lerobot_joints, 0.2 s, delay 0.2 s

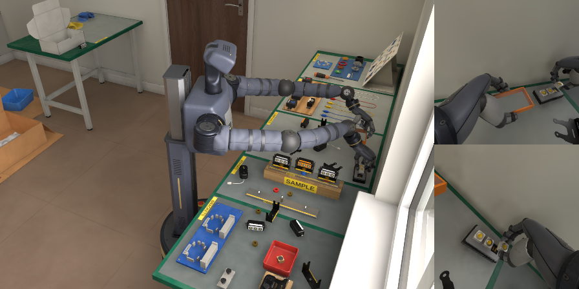R joints 86 -9 -92 32 55 -67 54, 740 11 68, -2 -12 -99, 99 -13 -1, 17, tips 15 28 124, 24 61 125, 7 60 126, -10 43 56, -22 42 51. L joints 74 33 -62 46 100 -56 4, 743 226 111, -8 -57 -82, -99 14 0, 48, tips 16 -14 124, 24 -77 125, 6 -77 125, -10 -43 55, -22 -42 50. Torso joints 564. Base. Camera 384 -1481 1208, -17 79 -58, 98 20 -1
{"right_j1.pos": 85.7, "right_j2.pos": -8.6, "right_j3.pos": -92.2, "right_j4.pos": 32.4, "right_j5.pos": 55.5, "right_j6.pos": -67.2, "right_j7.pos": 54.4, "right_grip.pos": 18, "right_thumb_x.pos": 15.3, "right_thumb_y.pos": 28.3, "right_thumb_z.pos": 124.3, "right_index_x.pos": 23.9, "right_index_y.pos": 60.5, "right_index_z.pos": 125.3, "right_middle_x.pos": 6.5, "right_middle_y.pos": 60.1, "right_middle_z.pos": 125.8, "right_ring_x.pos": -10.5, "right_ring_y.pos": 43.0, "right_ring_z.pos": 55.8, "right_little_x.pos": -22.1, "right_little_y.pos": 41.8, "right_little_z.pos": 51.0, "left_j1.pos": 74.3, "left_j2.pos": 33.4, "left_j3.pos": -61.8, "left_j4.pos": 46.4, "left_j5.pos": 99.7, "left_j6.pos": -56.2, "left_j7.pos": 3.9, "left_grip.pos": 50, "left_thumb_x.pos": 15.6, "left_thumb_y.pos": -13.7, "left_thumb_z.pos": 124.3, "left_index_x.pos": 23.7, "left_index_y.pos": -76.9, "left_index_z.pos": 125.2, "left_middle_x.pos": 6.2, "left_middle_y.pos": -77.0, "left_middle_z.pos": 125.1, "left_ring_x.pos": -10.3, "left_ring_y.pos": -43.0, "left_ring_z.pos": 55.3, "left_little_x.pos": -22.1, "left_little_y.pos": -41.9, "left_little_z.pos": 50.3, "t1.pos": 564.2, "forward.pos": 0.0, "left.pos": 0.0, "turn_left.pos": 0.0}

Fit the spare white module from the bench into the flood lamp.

{"right_j1.pos": 85.3, "right_j2.pos": -8.5, "right_j3.pos": -92.4, "right_j4.pos": 32.5, "right_j5.pos": 55.2, "right_j6.pos": -66.8, "right_j7.pos": 54.5, "right_grip.pos": 2, "right_thumb_x.pos": 16.3, "right_thumb_y.pos": 43.8, "right_thumb_z.pos": 120.1, "right_index_x.pos": 22.5, "right_index_y.pos": 53.3, "right_index_z.pos": 123.5, "right_middle_x.pos": 5.9, "right_middle_y.pos": 51.6, "right_middle_z.pos": 122.3, "right_ring_x.pos": -10.7, "right_ring_y.pos": 43.3, "right_ring_z.pos": 55.6, "right_little_x.pos": -21.6, "right_little_y.pos": 41.7, "right_little_z.pos": 50.9, "left_j1.pos": 74.3, "left_j2.pos": 33.4, "left_j3.pos": -61.8, "left_j4.pos": 46.4, "left_j5.pos": 99.7, "left_j6.pos": -56.2, "left_j7.pos": 3.9, "left_grip.pos": 35, "left_thumb_x.pos": 19.6, "left_thumb_y.pos": -65.7, "left_thumb_z.pos": 104.3, "left_index_x.pos": 21.3, "left_index_y.pos": -50.0, "left_index_z.pos": 118.2, "left_middle_x.pos": 5.3, "left_middle_y.pos": -52.0, "left_middle_z.pos": 116.1, "left_ring_x.pos": -10.7, "left_ring_y.pos": -42.5, "left_ring_z.pos": 55.8, "left_little_x.pos": -21.4, "left_little_y.pos": -41.0, "left_little_z.pos": 50.9, "t1.pos": 564.2, "forward.pos": 0.0, "left.pos": 0.0, "turn_left.pos": 0.0}
